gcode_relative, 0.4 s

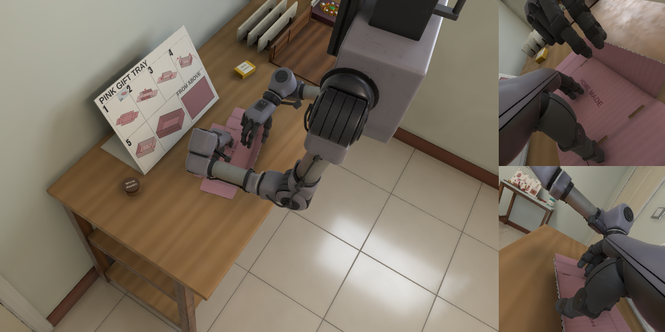R 285 -24 70, 2 46 -89, 29 85 45, 62, tips 28 5 123, 24 82 126, 5 83 125, -11 40 66, -27 38 60. L 373 41 15, 3 -1 -100, 3 100 -1, 94, tips 15 8 124, 25 -101 125, 5 -102 125, -11 -40 66, -27 -38 60. Base. Camera 10 874 1292, 17 -54 -82, -91 -40 7

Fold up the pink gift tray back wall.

T1 G91 G1 X14.4 Y0.6 Z-3.1 A-0.8 B-3.0 C-1.9 S50.3
T1 M100 (thumb) 7.5 -3.3 2.0
T2 G91 G1 X0.0 Y0.0 Z0.0 A0.0 B0.0 C0.0 S95.7
M100 (base) 0.4 0.1 0.0
